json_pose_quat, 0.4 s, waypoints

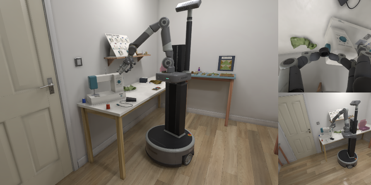R 338 -375 306, 7 -41 -91, 99 12 3, 24, tips 0 -26 158, 30 108 170, 0 22 160, -30 100 174. Base. Camera 1325 1055 533, -61 -75 -27, -77 64 -3
{"arm": {"position": [0.338, -0.375, 0.306], "rotation": [0.167, 0.652, 0.728, -0.130], "gripper": 0.024, "thumb": [0.000, -0.026, 0.158], "index": [0.030, 0.108, 0.170], "middle": [0.000, 0.022, 0.160], "ring": [-0.030, 0.100, 0.174]}, "base": [0.000, 0.000, 0.000]}

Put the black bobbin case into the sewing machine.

{"arm": {"position": [0.480, -0.352, 0.270], "rotation": [0.163, 0.687, 0.695, -0.138], "gripper": 0.010, "thumb": [0.000, -0.024, 0.157], "index": [0.030, 0.107, 0.170], "middle": [0.000, 0.017, 0.158]}}
